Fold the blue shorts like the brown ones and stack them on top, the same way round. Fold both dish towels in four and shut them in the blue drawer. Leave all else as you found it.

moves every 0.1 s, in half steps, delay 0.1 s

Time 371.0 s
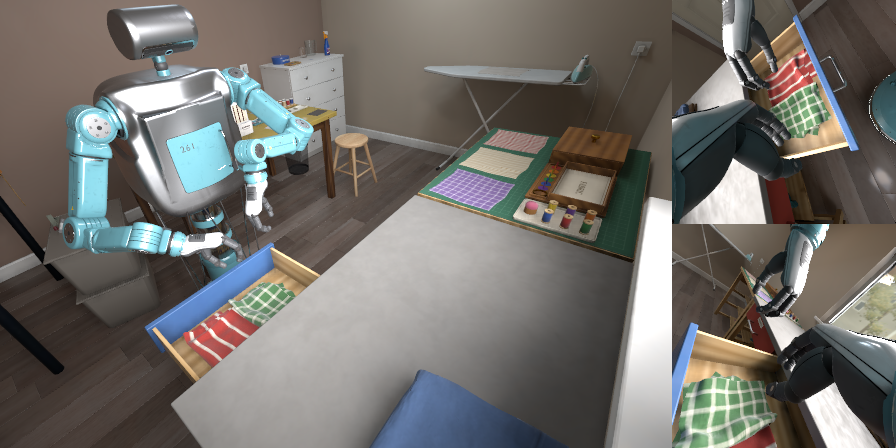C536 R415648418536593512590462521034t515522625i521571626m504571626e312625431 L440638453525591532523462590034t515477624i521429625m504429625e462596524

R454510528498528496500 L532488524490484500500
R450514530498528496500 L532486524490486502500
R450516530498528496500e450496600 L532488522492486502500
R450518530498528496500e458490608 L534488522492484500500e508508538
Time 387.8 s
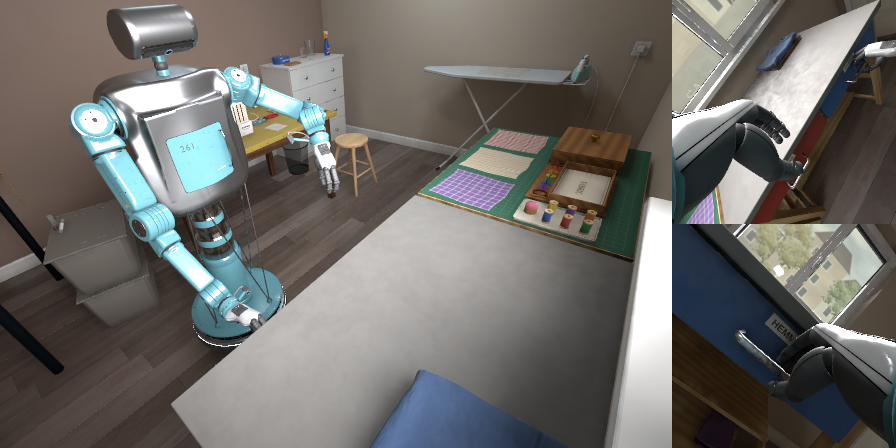C536 R441695382551575459558434452028t515525624i521568626m504567625e357626439 L486626480500600500455500589048t515484624i521422625m504422625e470595573

R490480508m500511502 Lt500519500i500482500m500482500
R486478512 Lt500517499i500484499m500483500
R480474516m501503500
R476472518t500496501i500504500m501500499
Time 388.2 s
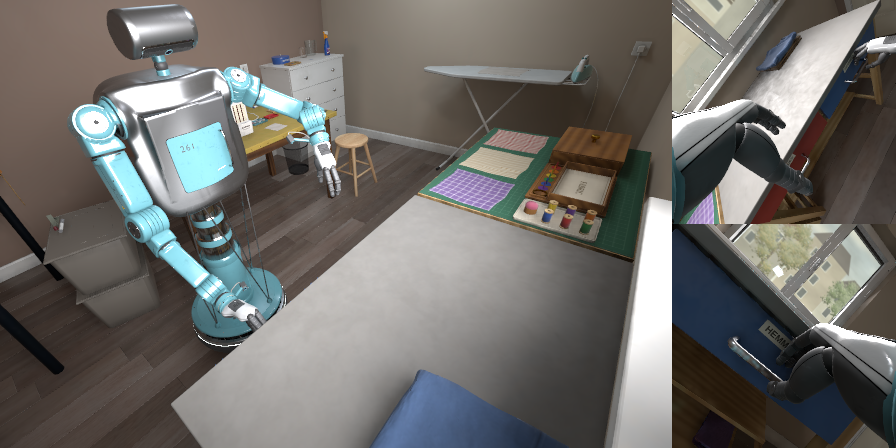C536 R439691383551575458558434452034t515525624i521568626m504579627e349630444 L486627480500600500455500589093t515507624i521399625m504399626e470595573

R476470520502498504500t500491500i500510499m500500498
R476466520506498508500t500486500i500515499m500505498
R474462520506496508500t500483500i500518500m500511499
R472458522506496508500t500481500i500518500m500515500
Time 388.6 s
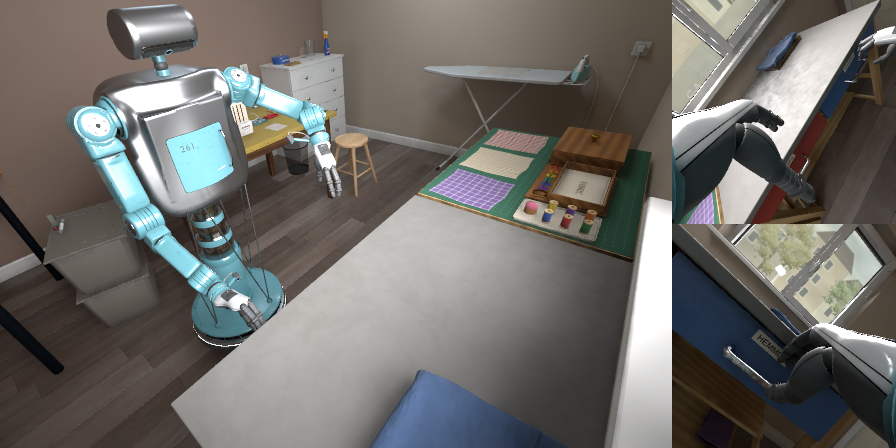C536 R434684387549578461561437452046t515517624i521576625m504580626e341634454 L486627480500600500455500589096t515512623i521395624m504394625e470595573

R472456522508498510500t500481500i500518500m500517500
R472454520508498510500t501481498i500517499m500518500e484502546
R472454520506496510500e476500528
R474452518506496512500i500506499e472500516
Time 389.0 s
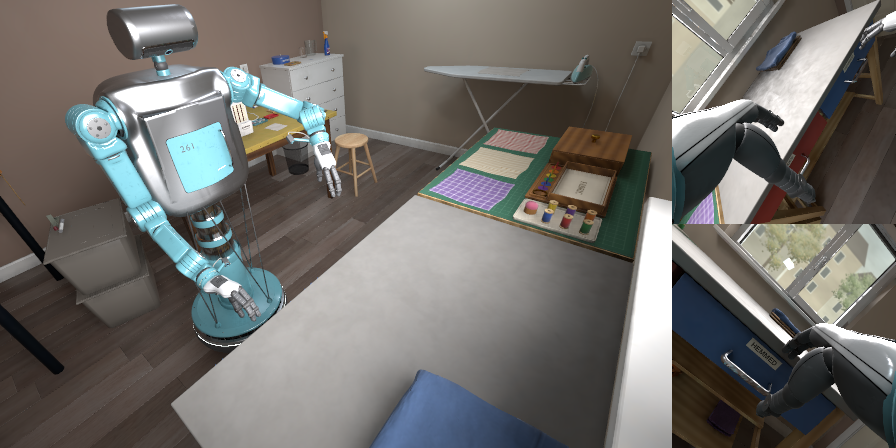C536 R428675392544583466566444450090t515494624i521600625m504599626e336634465 L486627480500600500455500589096t515512623i521395624m504394625e470595573

R478450518508498512500e472500506
R478448518508498510500e470500494
R480448518508496510500e470500486
R480450518508496510500e472500480
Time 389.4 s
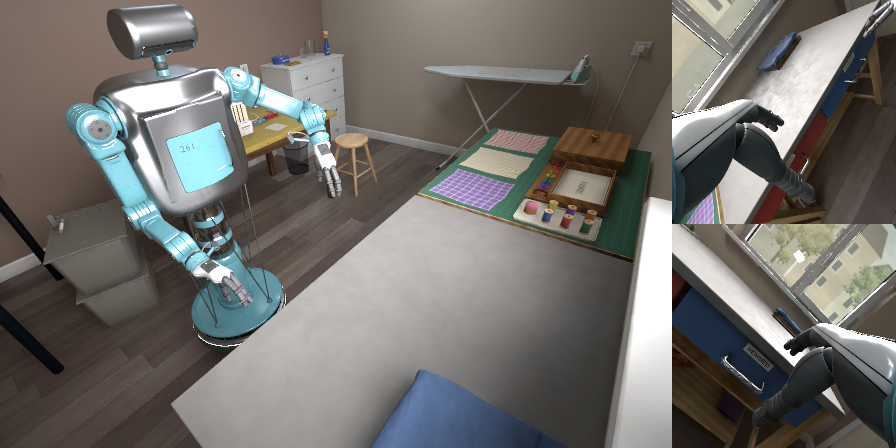C536 R422664396538588471571452449096t516488623i521606624m504606626e330634467 L486627480500600500455500589096t515512623i521395624m504394625e470595573

R482450516508498510500e474500474
R484450516508498510500e478498468
R486452514508496510500e480498462
R486454514506496508500e482496456
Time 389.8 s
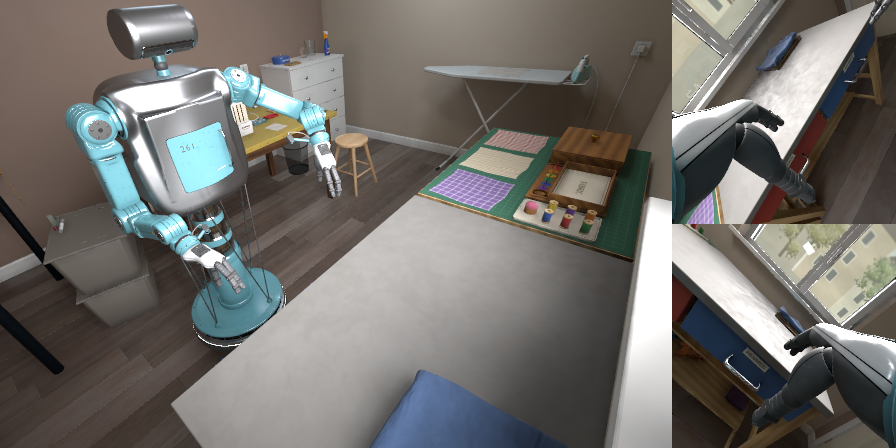C536 R418654400532592477576461448096t516488623i521606624m504606626e325634462 L486627480500600500455500589096t515512623i521395624m504394625e470595573

R488456512506498508500e484496452
R490460510506498508500e490494452
R492464510506498506500e498494462
R494468508504498506500e506496476
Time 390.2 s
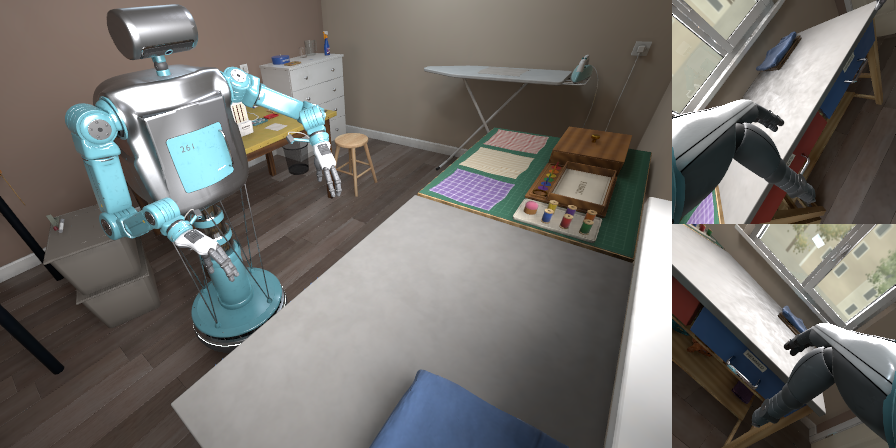C536 R415645403526595482579468448096t516488623i521606624m504606626e322633452 L486627480500600500455500589096t515512623i521395624m504394625e470595573

R496474506504498504500
R496478504504498504500
R496486502
R498490502
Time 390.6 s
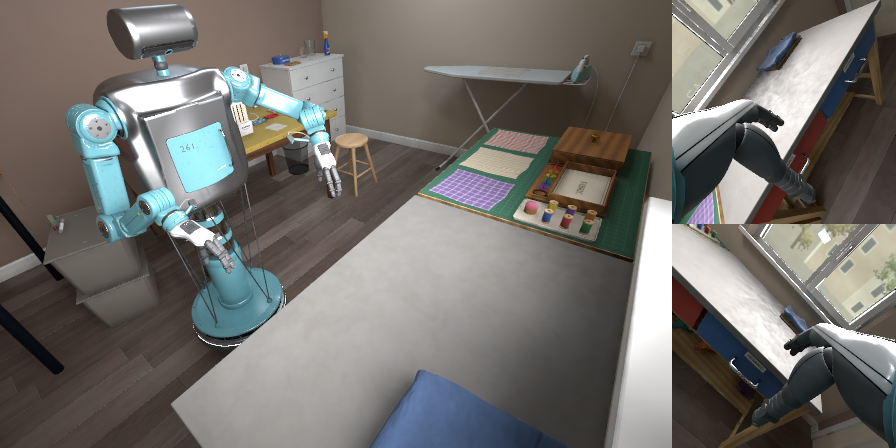C536 R413639405523596485581472448096t516488623i521606624m504606626e323633448 L486626480500600500455500589096t515512623i521395624m504394625e470595573

hold
hold
hold
hold
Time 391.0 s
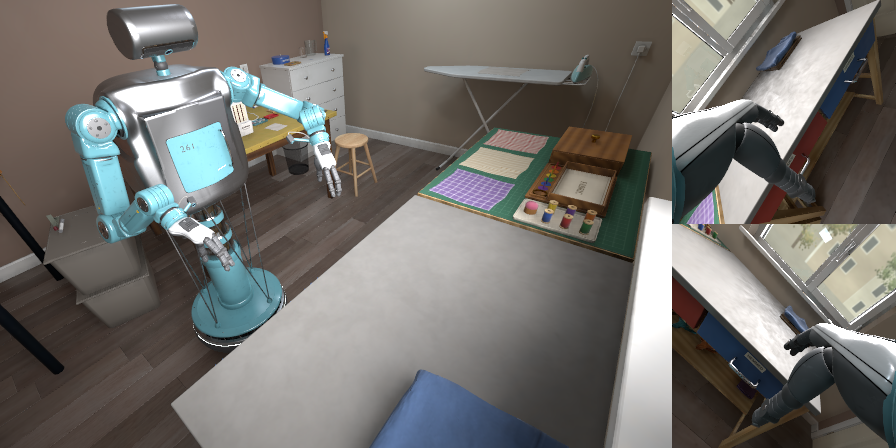C536 R413637405523596485581473448096t516488623i521606624m504606626e324633448 L486627480500600500455500589096t515512623i521395624m504394625e470595573

hold
hold
hold
hold
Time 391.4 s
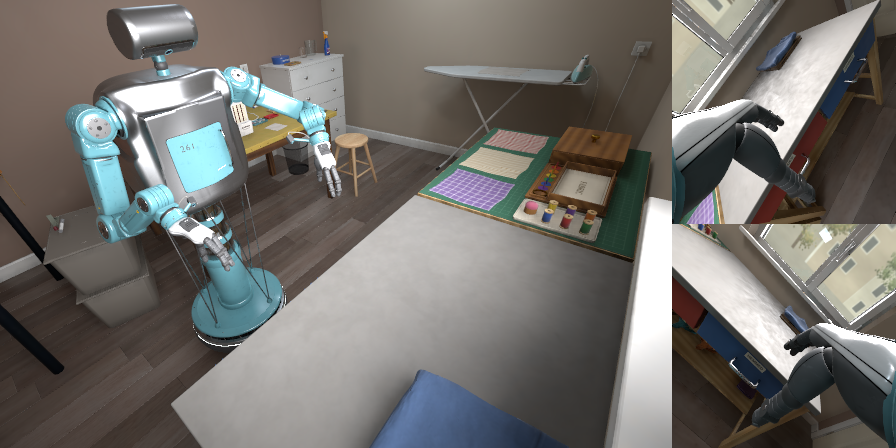C536 R413637405523596486581473448096t516488623i521606624m504606626e324633448 L486626480500600500455500589096t515512623i521395624m504394625e470595573

hold
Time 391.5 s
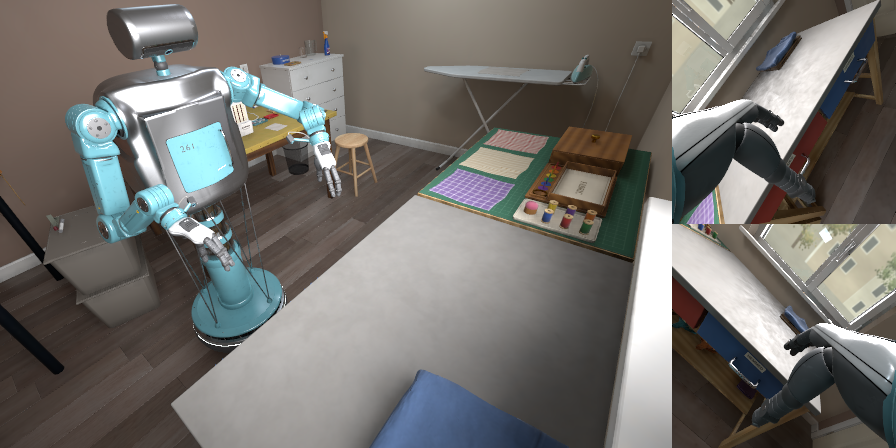C536 R413638405523596486581473448096t516488623i521606624m504606626e324633448 L486626480500600500455500589096t515512623i521395624m504394625e470595573

hold
hold
hold
hold
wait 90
done
